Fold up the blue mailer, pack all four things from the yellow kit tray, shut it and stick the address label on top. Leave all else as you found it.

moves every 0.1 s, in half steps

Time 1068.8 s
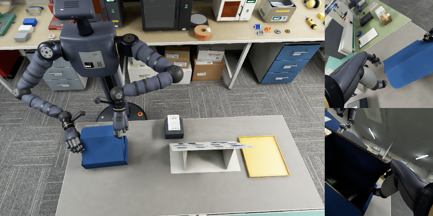C556 R383762359543567439527426438050t514515624i521581626m504579625r487575621l472576609e284731436 L436735373492600506490493599055t515488624i524418626m507418625r490460566l478461559e512686428

L392504487
L406514491
L436536498
Rt501499501 L469554504499500501500e472524484
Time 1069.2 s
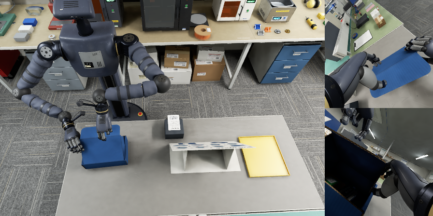C556 R383762359543567440527426438051t514515624i521581626m504580625r487575621l472576609e284731436 L417739372493600507489493599055t515488624i524418626m507418625r490460566l478461559e496689415

L490554509496500501500
L498538507494500500500
R500500500t502499500 L501520504496500501500
hold
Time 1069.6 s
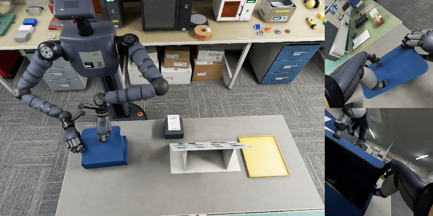C556 R383763359543567440528426438052t513513625i521580626m504580625r487575621l472576609e284731436 L415747373493600504489496599055t515488624i524418626m507418625r490460566l478461559e495693415

hold
hold
R477490486512494511500
R455482474524488521500
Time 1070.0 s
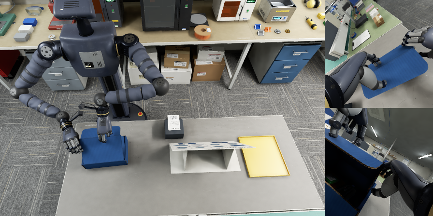C556 R380761357541572445533432435052t515513624i521579626m504580625r487575621l472576609e282728435 L415747373492600504489496599055t515488624i524418626m507418625r490460566l478461559e496694415

R461482468527482524500i500501500m500501500r500507500l500508500
R482490471524476521500t500499500i500502500l500506500
R493494468522472518500l500506500
R500494467520472517500
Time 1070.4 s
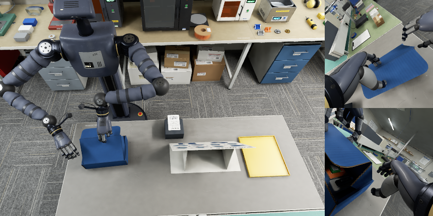C556 R376760352537586466554450433054t515512624i521581626m504581625r487581621l472583609e278709424 L415747373492600504489496599055t515488624i524418626m507418625r490460566l478461559e496694415

R506492468520472517500r500501500
R513494467518472516500
R514494465518472516500
R517494463519470515500
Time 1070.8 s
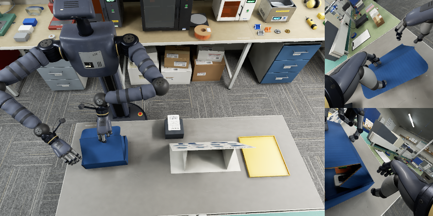C556 R378760346533593485573465441054t515512624i521581626m504581625r487582621l472584609e288685408 L415747373492600504489496599055t515488624i524418626m507418625r490460566l478461559e496694415

R527494452522466518500e634382425
R540498445524458524500e665422429
R561502451523462522500e653480445
R585510463513480515500e616524465 L500502500t500499500
